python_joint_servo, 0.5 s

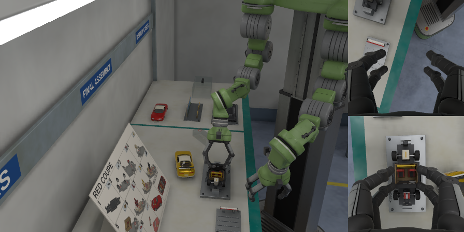R joints -24 -36 83 51 35 -91 96, 477 16 75, 28 28 -92, 71 -71 0, 40, tips 18 -28 146, 18 28 147, -18 28 147, -18 -29 147. L joints 19 11 57 33 121 165 62, 513 279 122, -20 -34 -92, -87 49 0, 75, tips 18 46 147, 18 -46 147, -18 -46 147, -18 46 147. Torso joints 736. Base. Camera 1337 876 875, -54 -72 -44, -80 60 0
right.servo_j([-0.415, -0.636, 1.455, 0.897, 0.617, -1.591, 1.667])
right.gripper.move(0.040)
right.move_thumb(0.018, -0.028, 0.146)
right.move_index(0.018, 0.028, 0.147)
right.move_middle(-0.018, 0.028, 0.147)
right.move_ring(-0.018, -0.029, 0.147)
left.servo_j([0.332, 0.195, 0.999, 0.579, 2.120, 2.882, 1.080])
left.gripper.move(0.075)
left.move_thumb(0.018, 0.046, 0.147)
left.move_index(0.018, -0.046, 0.147)
left.move_middle(-0.018, -0.046, 0.147)
left.move_ring(-0.018, 0.046, 0.147)
torso.move(0.736)
base.move(0.000, 0.000, 0.000)

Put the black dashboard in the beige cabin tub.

right.servo_j([-0.409, -0.613, 1.415, 0.879, 0.610, -1.548, 1.639])
right.move_middle(-0.018, 0.025, 0.146)
right.move_ring(-0.018, -0.024, 0.146)
left.gripper.move(0.076)
